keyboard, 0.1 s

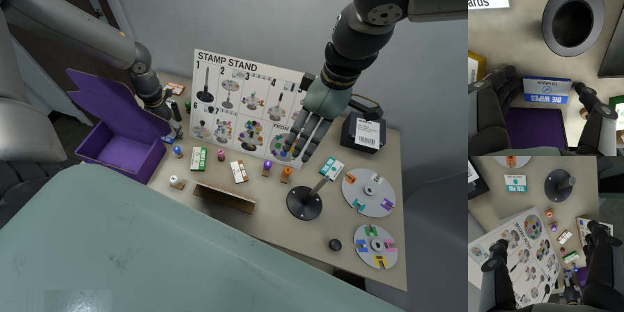R 182 405 306, 1 100 0, -58 0 -82, 126, tips 0 -75 145, 23 74 147, 0 74 147, -23 74 147. L -255 648 482, -2 100 0, 92 2 -38, 98, tips 0 59 145, 23 -57 147, 0 -57 147, -23 -57 147. Base. Head 25 60. Camera 665, 0 87 50, 100 0 0

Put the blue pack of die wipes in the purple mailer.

L> f1 x8 thumb 0 -7 0 index 0 4 1 middle 0 4 1 ring 0 4 1
